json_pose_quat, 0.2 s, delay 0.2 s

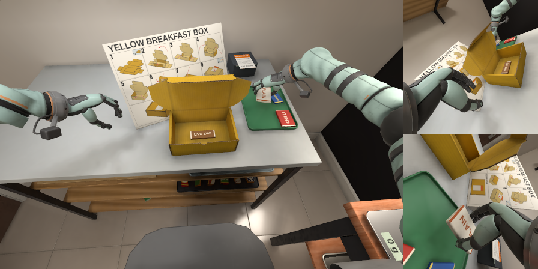R 636 -297 937, 33 -9 -94, 24 97 -1, 51, tips 13 9 105, 17 72 105, 4 72 105. L 438 218 1038, 6 -28 -96, -81 55 -22, 28, tips 13 -19 105, 18 -60 105, 3 -60 105. Base. Camera 113 -5 1403, 58 -4 -81, -7 -100 1
{"right": {"position": [0.636, -0.297, 0.937], "rotation": [0.174, 0.119, 0.977, -0.024], "gripper": 0.051, "thumb": [0.013, 0.009, 0.105], "index": [0.017, 0.072, 0.105], "middle": [0.004, 0.072, 0.105]}, "left": {"position": [0.438, 0.218, 1.038], "rotation": [0.036, 0.453, -0.880, 0.141], "gripper": 0.028, "thumb": [0.013, -0.019, 0.105], "index": [0.018, -0.060, 0.105], "middle": [0.003, -0.060, 0.105]}, "base": [0.000, 0.000, 0.000]}

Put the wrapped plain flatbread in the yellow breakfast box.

{"right": {"position": [0.565, -0.283, 0.979], "rotation": [0.173, 0.130, 0.976, -0.022], "gripper": 0.037, "thumb": [0.013, 0.021, 0.104], "index": [0.017, 0.064, 0.105], "middle": [0.003, 0.066, 0.104]}, "left": {"position": [0.438, 0.217, 1.038], "gripper": 0.027, "thumb": [0.012, -0.020, 0.104], "middle": [0.003, -0.060, 0.106]}}
